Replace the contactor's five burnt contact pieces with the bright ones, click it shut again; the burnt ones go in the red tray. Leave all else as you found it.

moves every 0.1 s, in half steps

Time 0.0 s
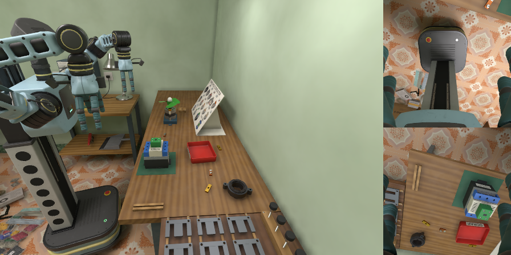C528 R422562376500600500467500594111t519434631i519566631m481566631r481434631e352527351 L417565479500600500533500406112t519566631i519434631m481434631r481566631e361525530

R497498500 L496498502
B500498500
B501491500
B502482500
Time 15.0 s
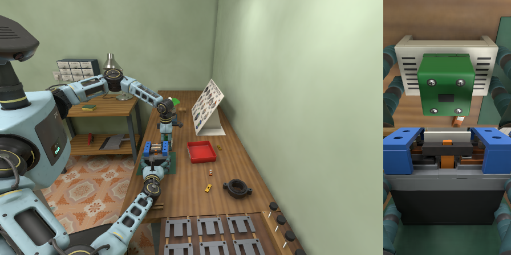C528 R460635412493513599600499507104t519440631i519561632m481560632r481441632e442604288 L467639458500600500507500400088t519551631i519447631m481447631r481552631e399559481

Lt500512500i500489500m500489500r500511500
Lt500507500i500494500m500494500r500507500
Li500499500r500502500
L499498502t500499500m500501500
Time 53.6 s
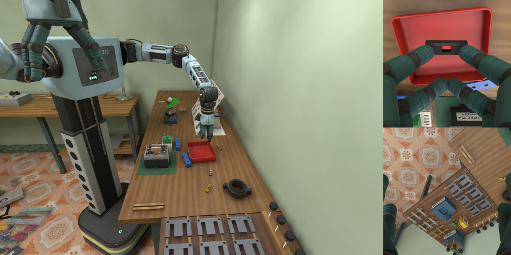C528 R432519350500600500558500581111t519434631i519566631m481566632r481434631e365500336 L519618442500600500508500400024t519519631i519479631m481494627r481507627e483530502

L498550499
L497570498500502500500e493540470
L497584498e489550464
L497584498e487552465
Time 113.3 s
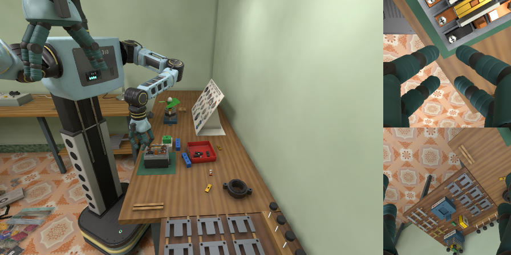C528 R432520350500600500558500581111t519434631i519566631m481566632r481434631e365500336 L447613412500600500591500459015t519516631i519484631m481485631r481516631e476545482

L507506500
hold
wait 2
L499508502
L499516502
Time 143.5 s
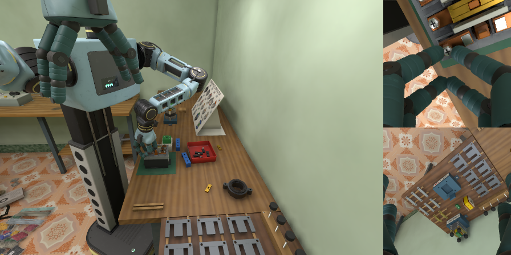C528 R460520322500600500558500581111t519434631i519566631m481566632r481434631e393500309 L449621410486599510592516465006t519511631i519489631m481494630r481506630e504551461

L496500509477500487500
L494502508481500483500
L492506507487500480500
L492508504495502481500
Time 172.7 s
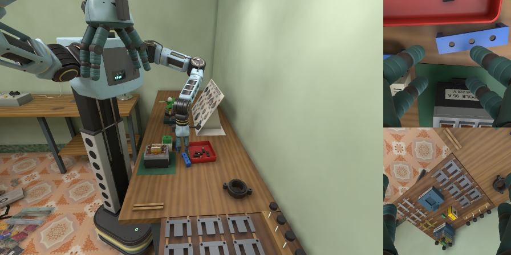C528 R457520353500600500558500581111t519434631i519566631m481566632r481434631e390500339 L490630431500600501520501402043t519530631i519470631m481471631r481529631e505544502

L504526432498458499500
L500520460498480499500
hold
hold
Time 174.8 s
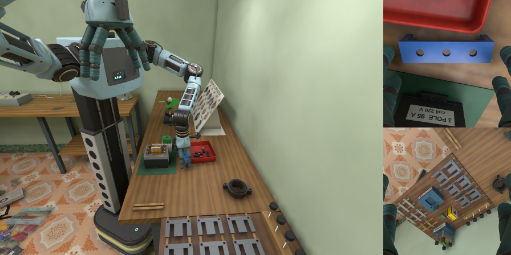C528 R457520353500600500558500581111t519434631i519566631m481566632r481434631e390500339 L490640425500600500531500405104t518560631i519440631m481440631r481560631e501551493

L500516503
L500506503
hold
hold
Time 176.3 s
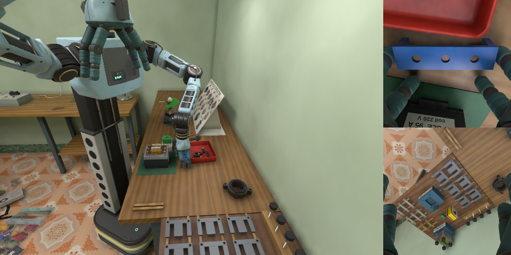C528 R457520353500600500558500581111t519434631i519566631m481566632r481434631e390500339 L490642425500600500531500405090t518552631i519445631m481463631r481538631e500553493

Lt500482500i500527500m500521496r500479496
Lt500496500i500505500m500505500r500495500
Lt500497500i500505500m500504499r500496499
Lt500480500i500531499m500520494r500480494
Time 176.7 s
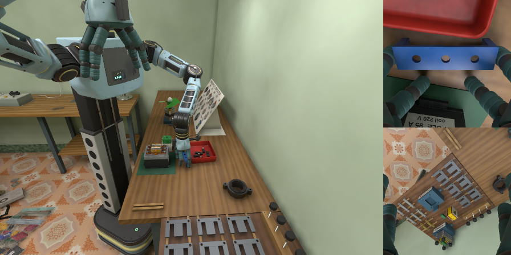C528 R457520353500600500558500581111t519434631i519566631m481566632r481434631e390500339 L490642425500600500531500405086t519550631i519447631m481472631r481528631e500553493

Lt500464495i500555489m500541480r500459480
Lt500456491i500565480m500546471r500454471
Lm500529480r500471480
L498494503t500453487i500568474m500526481r500474481
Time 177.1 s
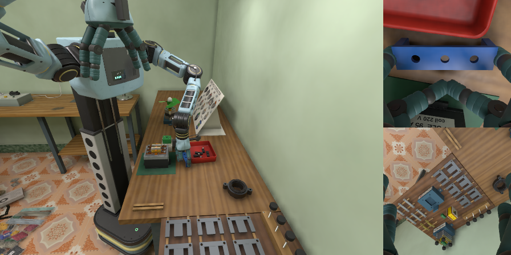C528 R457520353500600500558500581111t519434631i519566631m481566632r481434631e390500339 L490642425500600500531500405082t519547631i519449631m481495623r481505623e500553493

L498488503r500474482
L500480503t500454487
L500470503e509480502
L500456503
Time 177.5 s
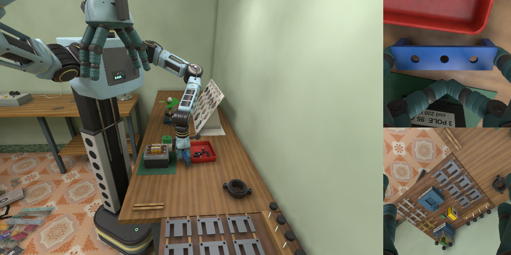C528 R457520353500600500558500581111t519434631i519566631m481566632r481434631e390500339 L490640425500600500531500405082t518547631i519448631m481495624r481505624e501551493

L499450504
L498452503
L499464502
hold
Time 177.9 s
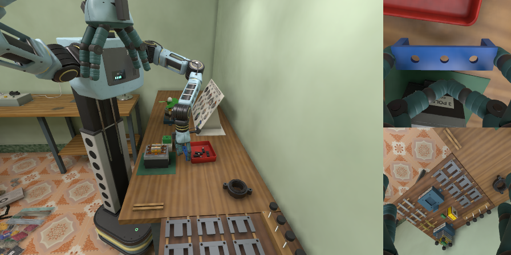C528 R457520353500600500558500581111t519434631i519566631m481566632r481434631e390500339 L490632425501600500531499405082t518547630i519448631m481495624r481505624e503547494

L500492503
hold
hold
L498488503
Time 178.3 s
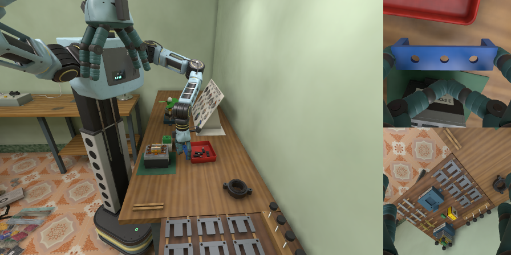C528 R457520353500600500558500581111t519434631i519566631m481566632r481434631e390500339 L490631425500600500531500405082t518547630i519448631m481495624r481505624e503546495

L493474502
L474454501500504500500
L451442498500508500500
L415438496500512500500
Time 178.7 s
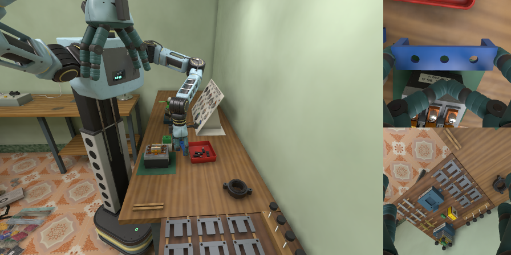C528 R457520353500600500558500581111t519434631i519566631m481566632r481434631e390500339 L485623424501600500528500404082t518547630i519448631m481495624r481505624e504544495

L385440493500516500500
L363446492503520500500
L356448491503522500500
L360454492503522500500
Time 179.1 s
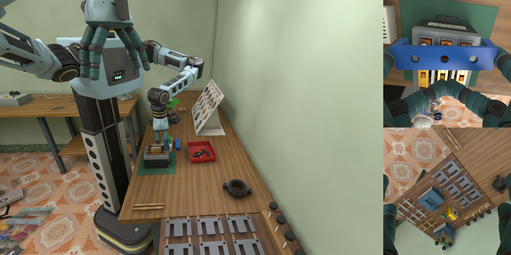C528 R457520353500600500558500581111t519434631i519566631m481566632r481434631e390500339 L463614423501600500517500402082t518547630i519448631m481495624r481505624e502541487

L371462495503520500500
L394484497502516501500
L418504498500512500500
L450522500
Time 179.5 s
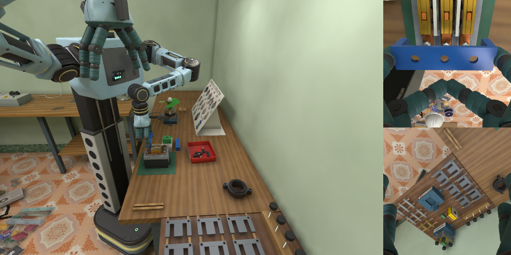C528 R457520353500600500558500581111t519434631i519566631m481566632r481434631e390500339 L446612422502600501508501400082t518547630i519448631m481495624r481505624e497542476

L474528501
L490522503
hold
hold
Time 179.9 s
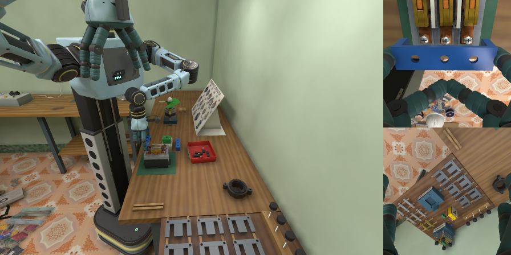C528 R457520353500600500558500581111t519434631i519566631m481566632r481434631e390500339 L444615421502600501508501400082t518547630i519448631m481495624r481505624e495544474

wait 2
L499504502
L499510502
L497524500
L497534500
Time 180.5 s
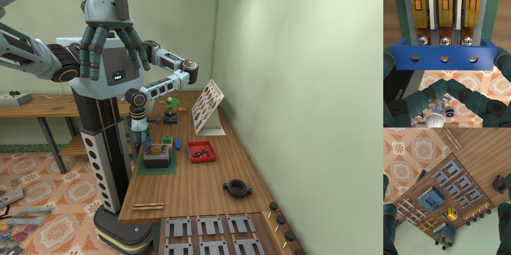C528 R457520353500600500558500581111t519434631i519566631m481566632r481434631e390500339 L444617421502600501508501400082t518547630i519448631m481495624r481505624e495545474

L497536500
L499534502
L499524504
L499514504
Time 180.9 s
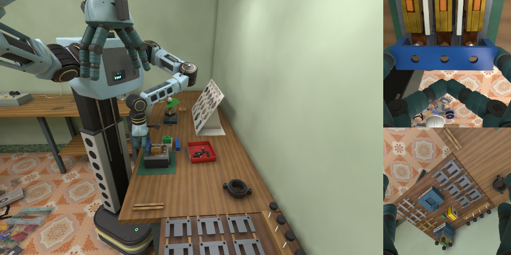C528 R457520353500600500558500581111t519434631i519566631m481566632r481434631e390500339 L444623421502600501508501400082t518547630i519448631m481495624r481505624e494548474

L498506503
L499502502
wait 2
L499502502
L499506502
L499510502
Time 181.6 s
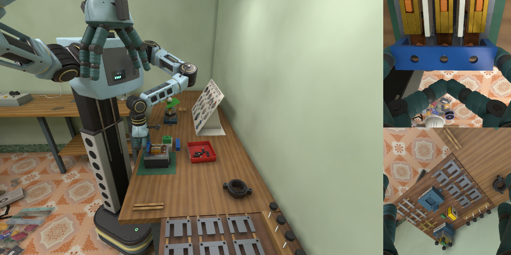C528 R457520353500600500558500581111t519434631i519566631m481566632r481434631e390500339 L444623421502600501508501400082t518546630i519448631m481495624r481505624e494548474

L499516502t500455488i500568475r500474480
L500520503
L499524504
L499526504
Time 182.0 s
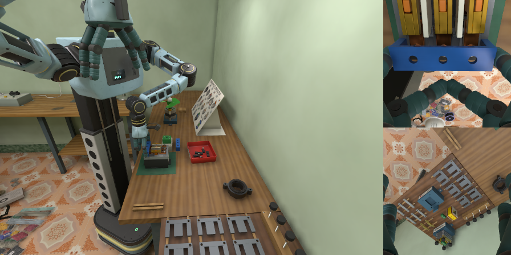C528 R456520353500600500558500581111t519434631i519566631m481566632r481434631e390500339 L444624421503600501508501400082t518545630i519447630m481495624r481505624e493548473

hold
L499516504
L499508504
L499500504
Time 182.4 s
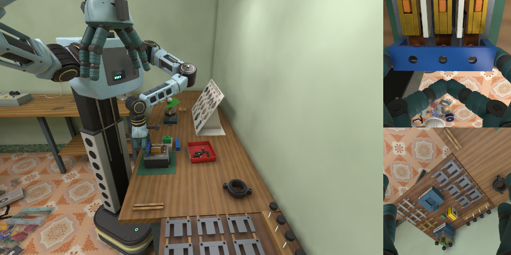C528 R457520353500600500558500581111t519434631i519566631m481566632r481434631e390500339 L444624421503600501507501400082t518545630i519447630m481495624r481505624e493548473

L499494504
L499494504
hold
hold
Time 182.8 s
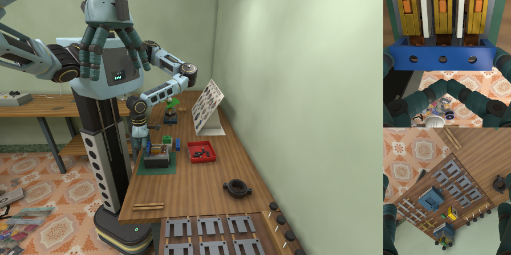C528 R457520353500600500558500581111t519434631i519566631m481566632r481434631e390500339 L444624421502600501508501400082t518545630i519447630m481495624r481505624e494548474

hold
hold
L498498503
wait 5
Lm500525480r500475480
Lm500524480r500476480
Lt500457490i500566478m500523481r500477481
Lt500479498i500535497m500510492r500490492
Lt500501500i500499500m500496500r500504500
Lt500502500i500498500m500494501r500506501
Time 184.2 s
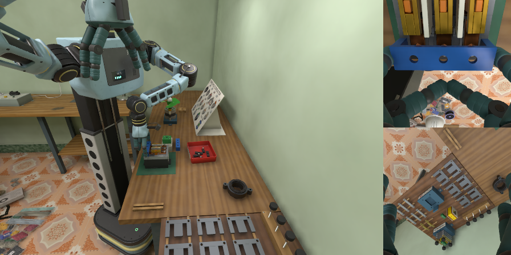C528 R457520353500600500558500581111t519434631i519566631m481566632r481434631e390500339 L444624421502600501508501400086t518548629i519445630m481493623r481507623e494548474

Lt500504500i500496500m500492501r500508501
L499500502t500509500i500490500m500477505r500523505
Lt500521500i500487500m500454508r500546508
Lt500515501i500491501m500456507r500544507
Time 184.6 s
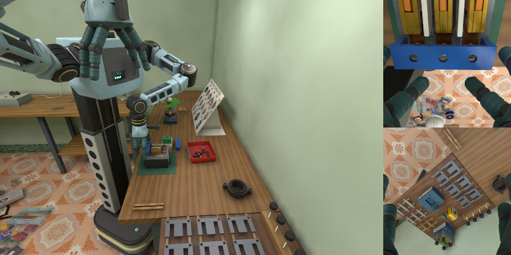C528 R457520353500600500558500581111t519434631i519566631m481566632r481434631e390500339 L444624421502600501508501400106t518559630i519436630m481472629r481528630e493548474

Lt500504501i500497501m500468502r500532502
Lt500494501i500501501m500484499
Li500505500r500507498
Li500507500m500497499r500503499
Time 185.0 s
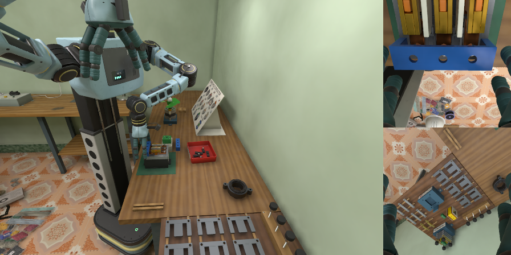C528 R457520353500600500558500581111t519434631i519566631m481566632r481434631e390500339 L444624421502600501508501400109t518560631i519436631m481440632r481560631e493548474

hold
L500494503i500503500
L499486504
L499476504
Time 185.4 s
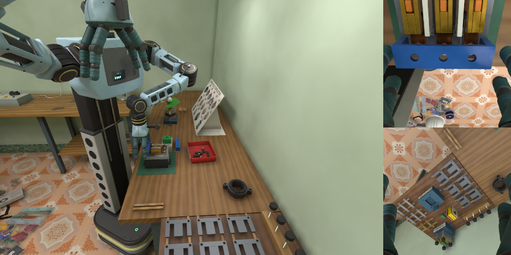C528 R457520353500600500558500581111t519434631i519566631m481566632r481434631e390500339 L444623421502600501508501400104t518560631i519440631m481440631r481560631e494548474

L499468504
L502458507500504500500
L509450512500510500500
L521450521500526500500
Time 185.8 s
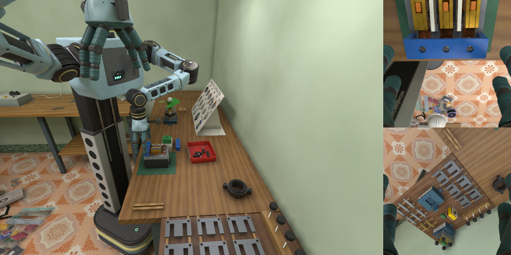C528 R457520353500600500558500581111t519434631i519566631m481566632r481434631e390500339 L445616422502600501504501400104t518560631i519440631m481439631r481560631e495545475

L531460531500546500500
L543472543500570500500
L550484550500590500500
L551492552500604500500
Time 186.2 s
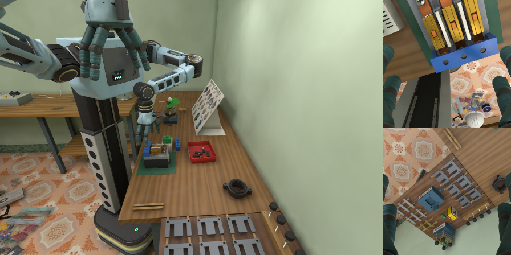C528 R457520353500600500558500581111t519434631i519566631m481566632r481434631e390500339 L451611428502600500471500404104t518560631i519440631m481439631r481560631e501539482

L551496552501610498500
L546498548503612500500
L545498547503612500500
L543498543503612500500
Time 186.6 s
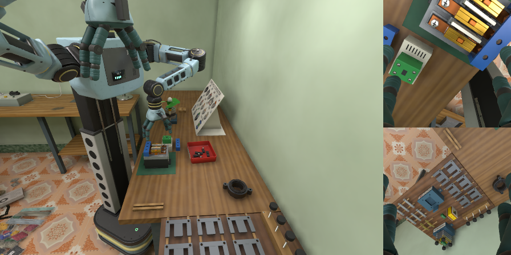C528 R457520353500600500558500581111t519434631i519566631m481566632r481434631e390500339 L460611436501600499415500447104t518560631i519440631m481439631r481560631e505532492

L543498543502612501500
L541498541500614500500
L541498541500614500500
L541500541501614498500
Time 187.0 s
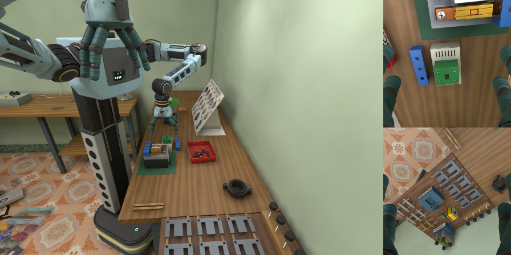C528 R457520353500600500558500581111t519434631i519566631m481566632r481434631e390500339 L466610442500600498400500502104t518560631i519440631m481439631r481560631e507527501

L543498543501612498500
L545498544503612500500e501466548
L546500545503612500500
L549504548501612498500
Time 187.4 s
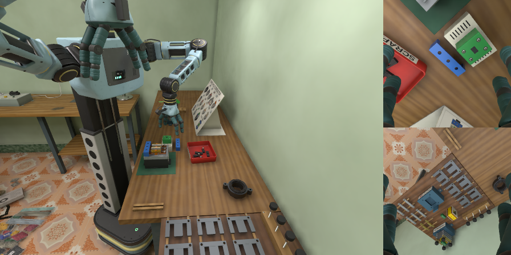C528 R457520353500600500558500581111t519434631i519566631m481566632r481434631e390500339 L475610450500600499427500569104t518560631i519440631m481439631r481560631e507522510

L551512552501612498500
L551530552501602498500
L546552548501588498500
L538576536501566498500
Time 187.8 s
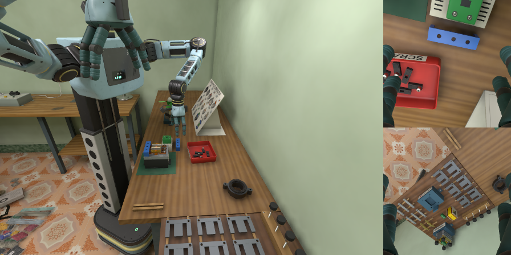C528 R457520354500600500558500581111t519434631i519566631m481566632r481434631e390500339 L483616458500600499476501597104t518560631i519440631m481439631r481560631e507521519

L526596525501544498500
L514594515501524498500e501562488
L506576509500512500500e499558494
L501546506
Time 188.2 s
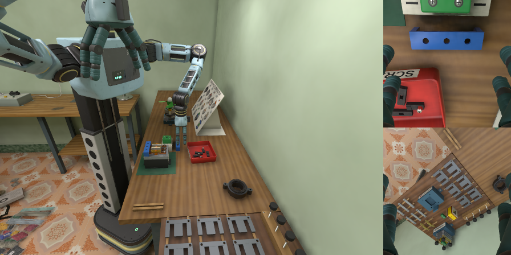C528 R457520353500600500558500581111t519434631i519566631m481566632r481434631e390500339 L486631460500600500492500600104t518560631i519440631m481439631r481560631e507529519

hold
hold
hold
L500500500
hold
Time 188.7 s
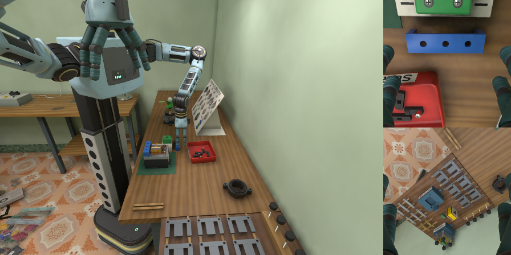C528 R457520353500600500558500581111t519434631i519566631m481566632r481434631e390500339 L486633461500600500492500600104t518560631i519440631m481439631r481560631e507532519

hold
L497508500
L497516500
L498530499
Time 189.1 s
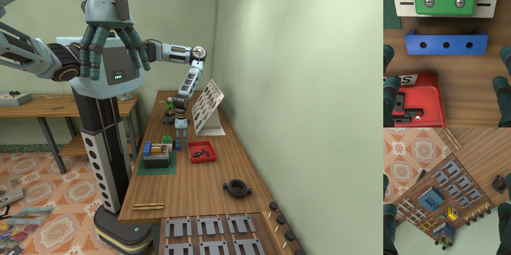C528 R457520353500600500558500581111t519434631i519566631m481566632r481434631e390500339 L486634460500600500492500600104t518560631i519440631m481439631r481560631e507532518

L498538499
L500538500
L499532502
L499522502
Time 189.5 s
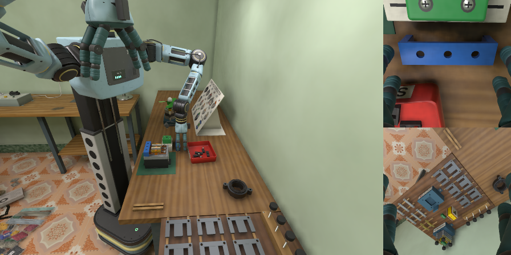C528 R457520353500600500558500581111t519434631i519566631m481566632r481434631e390500339 L487640460500600500492500600104t518560631i519440631m481439631r481560631e506536516

L496514502
L499506502
hold
hold
hold
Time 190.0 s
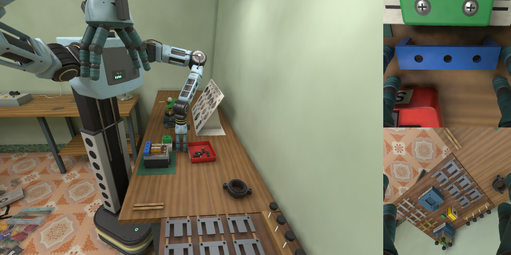C528 R457520353500600500558500581111t519434631i519566631m481566632r481434631e390500339 L486642460500600500492500600104t518560631i519440631m481439631r481560631e506537515

Lt500488500i500512500m500512500r500489500
L499500502501500498500
Lt500489500i500512500m500511500r500489500
Lt500497500i500501500m500511500r500489500
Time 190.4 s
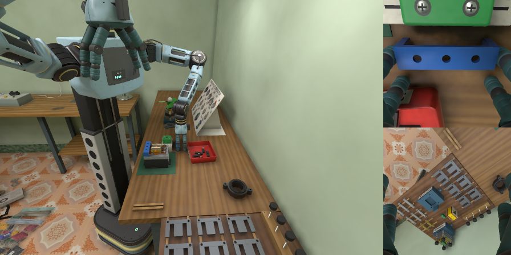C528 R457520353500600500558500581111t519434631i519566631m481566632r481434631e390500339 L486642460500600500492500600087t518551631i519448631m481450631r481550631e506537515

Lt500502500i500499500m500511500r500489500
Lm500511500r500489500
Lm500511500r500489500
Li500502501m500506500r500494500
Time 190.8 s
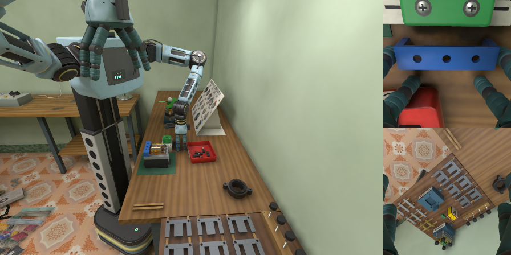C528 R457520353500600500558500581111t519434631i519566631m481566632r481434631e390500339 L486642460500600500492500600090t518552631i519447631m481464632r481537632e506538515

Lt500482500i500527500m500521496r500479496
Lt500495500i500506500m500504500r500496500
Lt500493501i500512501m500510498r500490498
Lt500476499i500538496m500526490r500474490
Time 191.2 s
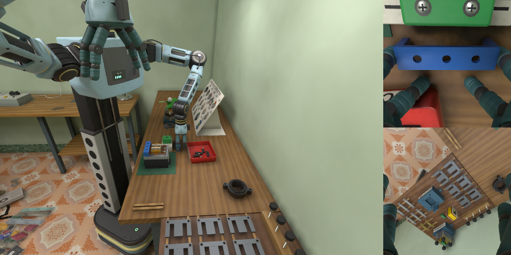C528 R457520353500600500558500581111t519434631i519566631m481566632r481434631e390500339 L486642460500600500492500600085t518550631i519449631m481475630r481525630e506538515

Lt500460494i500560484m500544475r500456475
Lt500456491i500564479m500540473r500459473
L499498502t500453488i500567474m500527481r500473481
L499494502i500568473
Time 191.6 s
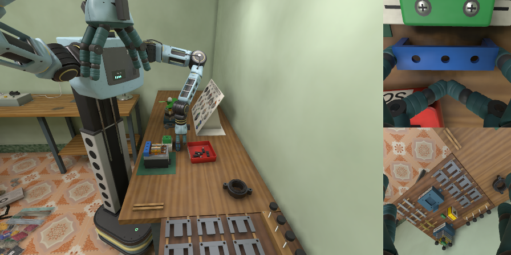C528 R457520353500600500558500581111t519434631i519566631m481566632r481434631e390500339 L486642460500600500492500600082t518548631i519449631m481495623r481505623e506538515

L499488502i500567474
L499482502
L499470502
L499456502
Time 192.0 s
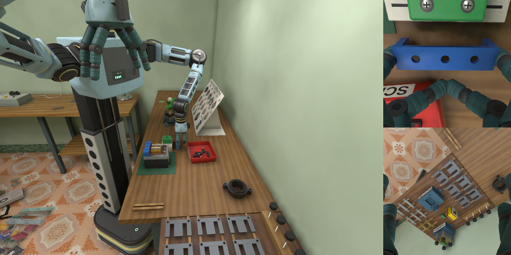C528 R457520353500600500558500581111t519434631i519566631m481566632r481434631e390500339 L486638460500600500492500600082t518547631i519449631m481495624r481505624e507536516

L498448503
L498452503
L499466502
L499482502
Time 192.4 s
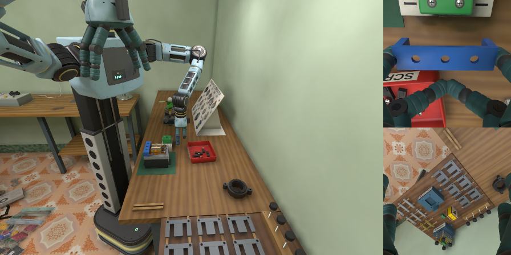C528 R457520353500600500558500581111t519434631i519566631m481566632r481434631e390500339 L486631460500600500492500600082t518547631i519449631m481495624r481505624e507531518

hold
hold
hold
L496486495
L491474483
